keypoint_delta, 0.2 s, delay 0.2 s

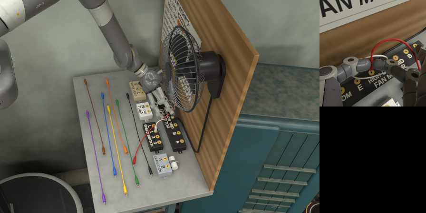R 133 1114 1091, 74 63 -23, -30 0 -95, 3, tips 0 -16 159, 30 95 177, 0 10 161, -30 95 176. Base. Camera 1211, 5 73 68, 100 -7 0

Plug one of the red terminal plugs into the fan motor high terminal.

R501520499499499497501499505t500509495i500497501m500485491r500497501 B500500500
